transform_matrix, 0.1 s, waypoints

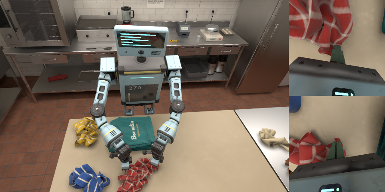R 589 -156 835, 1 0 -100, -100 0 -1, 2. L 588 53 834, 1 0 -100, -87 49 -1, 0. Base. Camera 1165 -128 2004, -74 11 -67, 12 99 3
right matrix: 0.003 -1.000 0.009 0.589 -1.000 -0.003 0.004 -0.156 -0.004 -0.009 -1.000 0.835; gripper: 0.002
left matrix: -0.495 -0.869 0.007 0.588 -0.869 0.495 -0.003 0.053 -0.001 -0.008 -1.000 0.834; gripper: 0.000
base: 0.000 0.000 0.000

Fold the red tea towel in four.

right matrix: 0.001 -1.000 0.018 0.590 -1.000 -0.001 -0.007 -0.156 0.007 -0.018 -1.000 0.832; gripper: 0.005
left matrix: -0.501 -0.866 0.008 0.588 -0.866 0.501 0.004 0.053 -0.007 -0.005 -1.000 0.840; gripper: 0.019
base: -0.001 0.000 0.000
